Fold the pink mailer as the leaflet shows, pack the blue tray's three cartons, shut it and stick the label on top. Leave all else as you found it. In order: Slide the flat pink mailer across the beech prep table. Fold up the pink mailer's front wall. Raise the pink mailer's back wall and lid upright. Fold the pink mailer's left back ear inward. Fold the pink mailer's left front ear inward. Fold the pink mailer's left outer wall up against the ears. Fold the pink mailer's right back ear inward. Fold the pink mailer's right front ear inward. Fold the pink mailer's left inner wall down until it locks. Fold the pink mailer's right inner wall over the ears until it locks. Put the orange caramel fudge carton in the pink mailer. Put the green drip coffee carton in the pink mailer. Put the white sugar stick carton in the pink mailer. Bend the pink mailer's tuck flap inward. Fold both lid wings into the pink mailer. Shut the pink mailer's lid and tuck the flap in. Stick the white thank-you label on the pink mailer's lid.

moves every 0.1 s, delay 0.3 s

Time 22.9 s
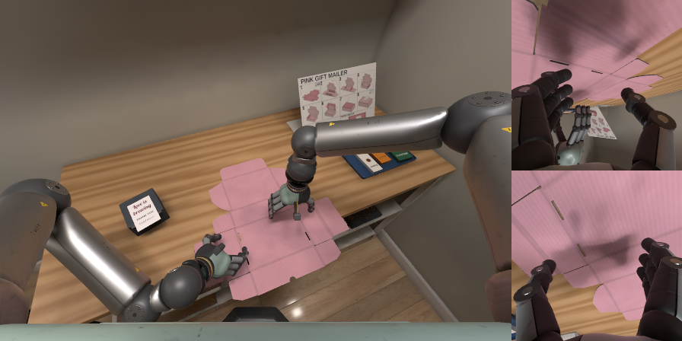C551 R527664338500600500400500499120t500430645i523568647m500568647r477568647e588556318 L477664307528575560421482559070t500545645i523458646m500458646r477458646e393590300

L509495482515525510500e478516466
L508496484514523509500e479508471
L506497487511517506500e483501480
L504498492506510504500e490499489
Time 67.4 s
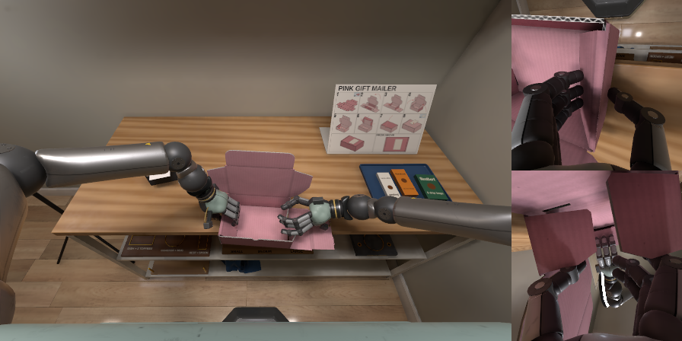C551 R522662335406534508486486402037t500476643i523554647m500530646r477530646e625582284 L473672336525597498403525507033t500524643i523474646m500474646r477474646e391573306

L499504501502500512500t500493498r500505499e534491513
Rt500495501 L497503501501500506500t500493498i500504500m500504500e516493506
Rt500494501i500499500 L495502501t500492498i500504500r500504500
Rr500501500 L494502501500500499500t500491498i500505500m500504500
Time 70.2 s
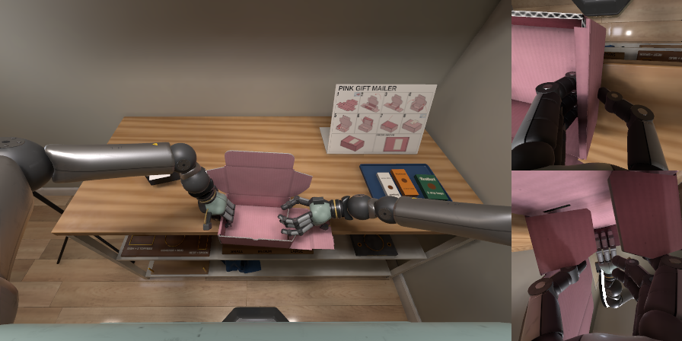C551 R522662335406534509486486402036t500476643i523554646m500530646r477530646e626582284 L470674336520598498402520508005t500509642i523487646m500487646r477487646e394571309

Rt500494501 L500507501501500513500i500502499m500501500
Rt500495501 L499505501501500508500
Rm500499500r500499500
Rt500495501 L498500500t500499500i500501500
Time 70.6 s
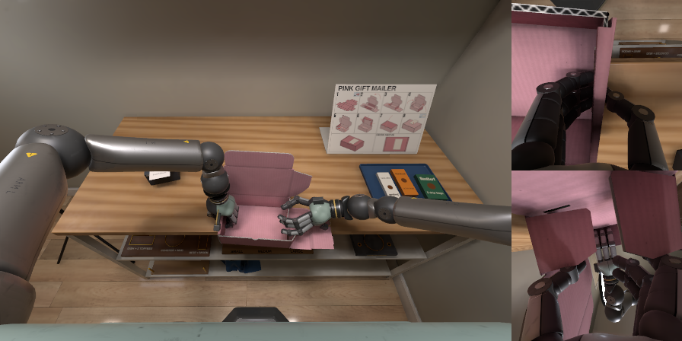C551 R522662335406534508486486402037t500475643i523554646m500530646r477530646e625582284 L470676337498600500400498508007t500512644i523488646m500488645r477488646e408570316

L498499500t500501500i500500501m500500499r500499500
L498498500i500499500
L499496500t500501500m500499500r500499500
Rt500494501 L499490500t500502500i500499500m500499500r500499500
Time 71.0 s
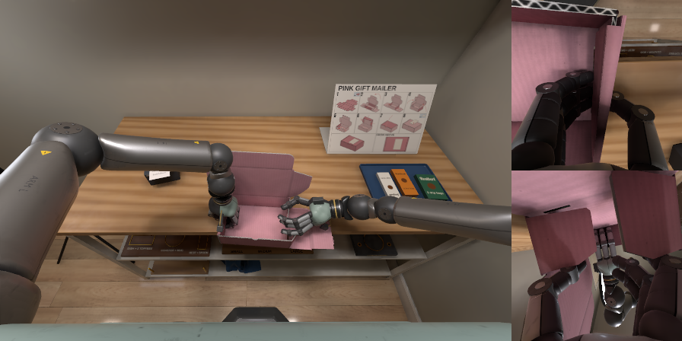C551 R522662335406534508486486402036t500476643i523554646m500530646r477530646e625582284 L470676337493600501401493507008t500513644i523488646m500488646r477488646e413571318

Rm500501500r500501500 L500482500t500504500i500498500m500497500r500497500e499487502
Rt500493501 L500472500500500499500t500508500i500493500m500492500r500493500e497474503
Rt500493502 L500465500499500498500t500509500i500491500m500492500r500492500e496465503
L500465500499500499500i500494500m500494501e501463504
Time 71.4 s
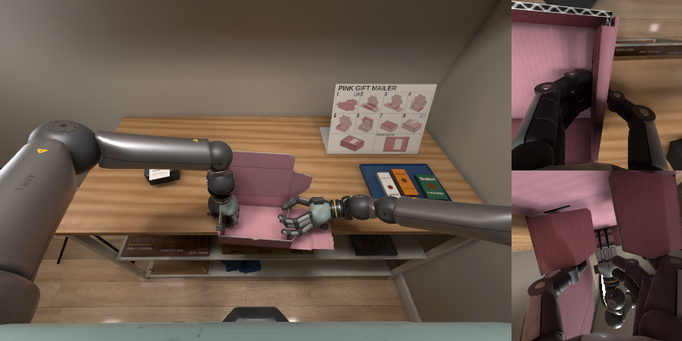C551 R522662335406534508486486402035t500476643i523554646m500530646r477530646e625582283 L470673336493600501401493508011t500514644i523485646m500486646r477486646e413569318

Rt500494501 L499470500500500502500e504470503
L492478501t500503501e499480499
Re497503503 L485486501500500502500e494484498
Rm500499500 L488493501e495489498
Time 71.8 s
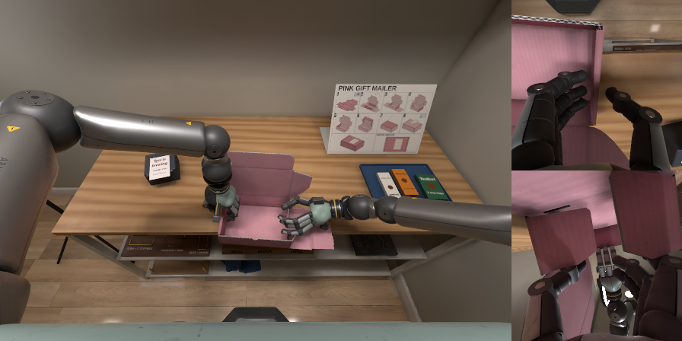C551 R522662335406534508486486402037t500476643i523554646m500530646r477530646e625582284 L470659337494600501400494508027t500522644i523478646m500478646r477478646e412556319

hold
Rr500499500 L499501499
hold
hold
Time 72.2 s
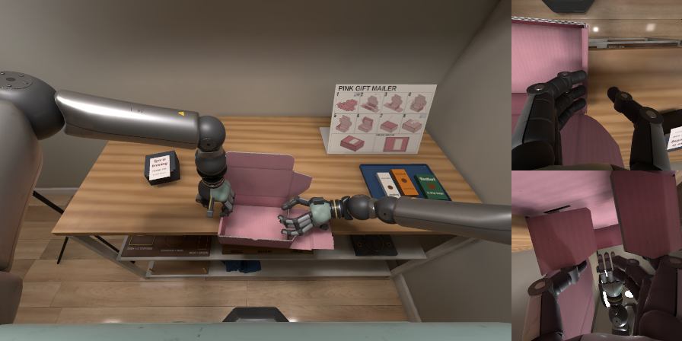C551 R522662335406534508486486402036t500476643i523554646m500530646r477530646e625581284 L466654337492600501401492508030t500525645i523478646m500477646r477477646e410548318

L499502498
Rt500493502 L498504496
Rm500501500r500501500 L498507497
L499509499
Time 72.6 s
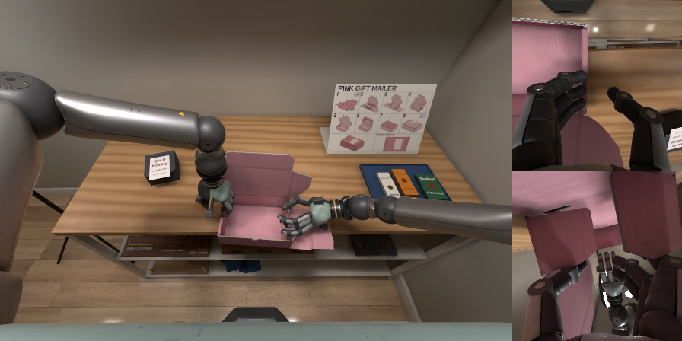C551 R522662335406534508486485402035t500476643i523554646m500530646r477530646e625581284 L466654337492600501401492508030t500525645i523478646m500477646r477477646e410548318

L499511500
L499511500
L500511499i500499501
Rt500494501 L499513500m500498501
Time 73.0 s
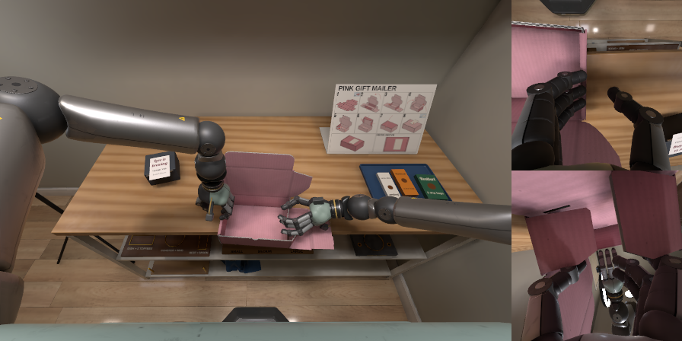C551 R522662335406534508486486402036t500476643i523554646m500530646r477530646e625581284 L466657336492600501401492508030t500525645i523478646m500477646r477477646e410550318

L497514500i500496502m500496502r500496502
L496515500r500494503
Li500493504m500493504r500493504
Li500492504m500492504r500492504
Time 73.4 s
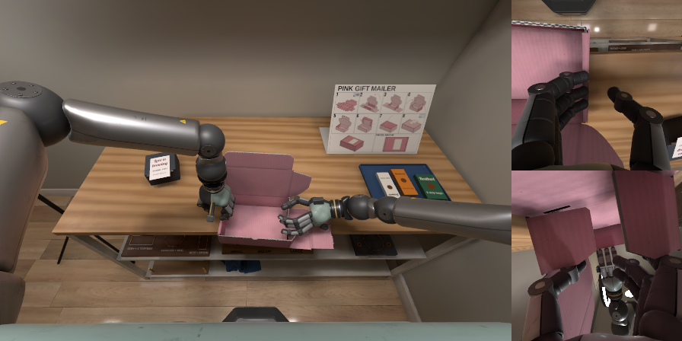C551 R522662336406534509486486402037t500475643i523554646m500530646r477530646e625582285 L466659337493600501401493508026t500525645i523481644m500481644r477481644e409552319

Li500491505m500491505r500491505
Li500490505m500490505r500490505
Li500489505m500489505r500489505
Li500488504m500488504r500488504
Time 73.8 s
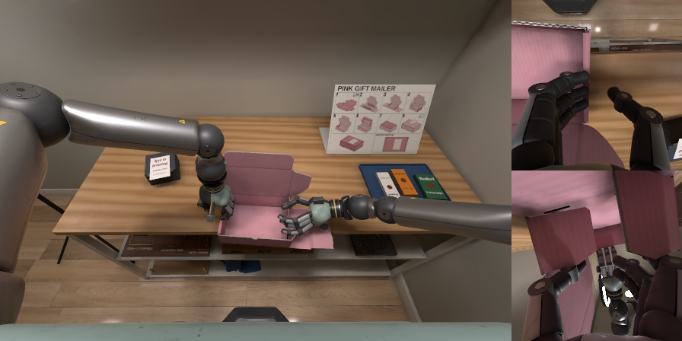C551 R522662336406534509486486402037t500476643i523554646m500530646r477530646e624582286 L466659337494600501401494508026t500525645i523482644m500482645r477482645e409553319

R501506500 Li500488504m500488504r500487504
R501500500 L497512500i500487504m500487504
R502492500t500495501m500499500r500499500 L497508500499499503500i500487504r500487504
R504483501499500499500t500497501i500499500 L497507500m500488503r500487503
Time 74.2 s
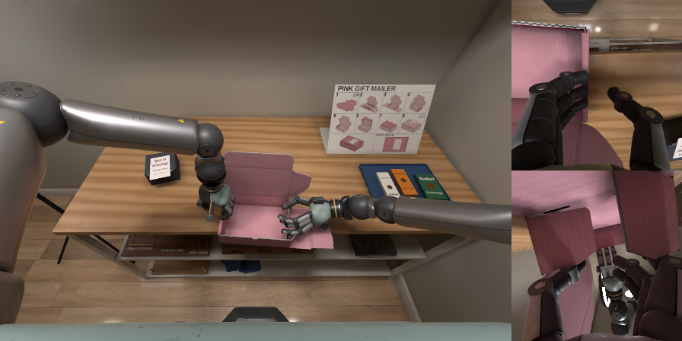C551 R522662336406534509486486402037t500475643i523554646m500530646r477530646e625582286 L466659337494600501401494508027t500525645i523480646m500480646r477481646e409552319

R510477500501499497500t500503500i500498501m500496500r500496500 Li500488503m500489503r500488503
R527480497502497489500t500509498i500495501m500494499r500494499 Li500489502m500489502
R542489495503496481500t500496501i500497500m500502501r500502501 Li500490502m500490502
R545504493504495477500i500495499 Lm500491502r500490502
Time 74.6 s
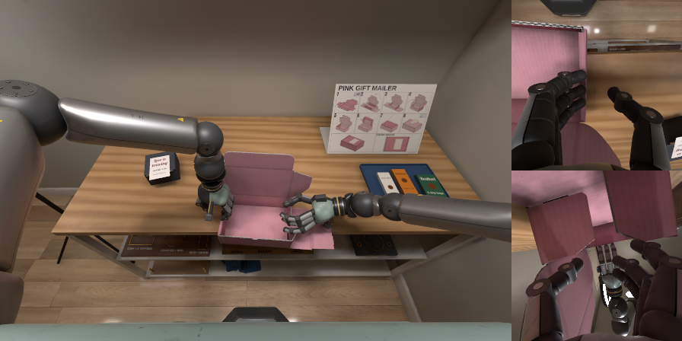C551 R524657335407536508485485402040t500471644i523553647m500530646r477530646e627579283 L465658336493600500401493508031t500525645i523477647m500476647r477477647e409551318

R539520490504494477500i500493499 L501509500r500491502
R529529490504495479500i500491500m500501500 Li500492502m500492502
R518530491503496483500t500498500i500489500 Li500492501
R501525495502497489500i500489500 Lr500492502
